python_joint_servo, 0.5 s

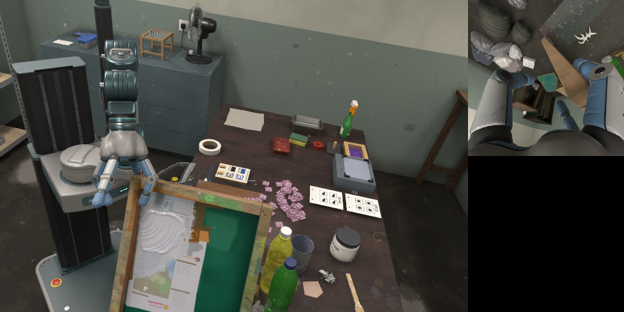R joints -47 69 -20 110 3 57 -68, 512 -29 433, 49 -23 -84, 68 71 20, 64, tips 0 -41 158, 78 0 157, 0 41 158, -124 0 138. Torso joints 590. Camera 1109 -253 1006, -61 56 -57, 61 78 12
arm.servo_j([-0.817, 1.200, -0.351, 1.921, 0.058, 1.002, -1.192])
arm.gripper.move(0.064)
arm.move_thumb(0.000, -0.041, 0.158)
arm.move_index(0.078, 0.000, 0.157)
arm.move_middle(0.000, 0.041, 0.158)
arm.move_ring(-0.124, 0.000, 0.138)
torso.move(0.590)

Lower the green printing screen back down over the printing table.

arm.servo_j([-1.212, 1.120, -0.370, 2.186, 0.537, 0.843, -1.157])
arm.gripper.move(0.063)
arm.move_thumb(0.000, -0.041, 0.157)
arm.move_index(0.066, 0.000, 0.159)
arm.move_middle(0.000, 0.042, 0.158)
